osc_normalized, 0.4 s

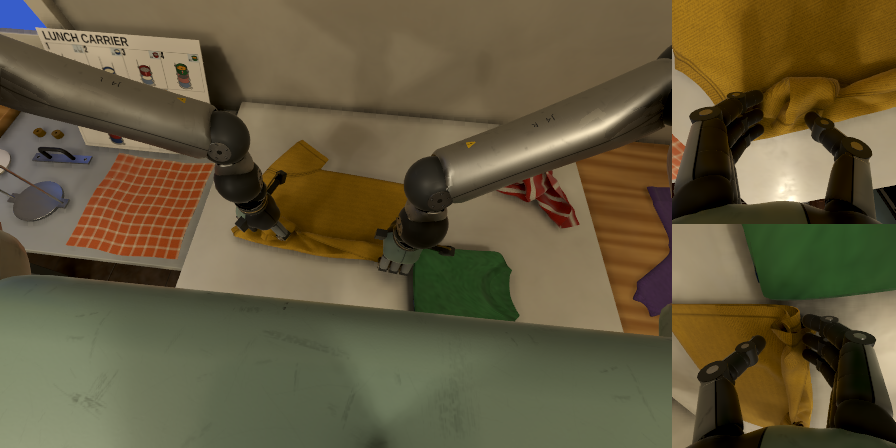R 371 -102 853, 19 2 -98, -98 10 -19, 42, tips 0 -31 145, 23 29 147, 0 29 146, -23 29 147. L 396 194 854, 9 0 -100, -50 -87 -5, 48, tips 0 34 145, 23 -32 147, 0 -32 146, -23 -32 147. Base. Head 6 64. Camera 116 7 1496, 43 4 -90, 10 -100 0

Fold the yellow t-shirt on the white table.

[0.046, 0.018, 0.032, -0.001, 0.002, -0.014, 0.32, 0.000, 0.000, 0.000, 0.000, 0.000, 0.000, 0.000, 0.000, 0.000, 0.000, 0.000, 0.000, 0.054, -0.025, -0.021, 0.001, -0.012, 0.000, 0.23, 0.000, 0.000, 0.000, 0.000, 0.000, 0.000, 0.000, 0.000, 0.000, 0.000, 0.000, 0.000, 0.000, 0.000, 0.000, 0.000, 0.000]
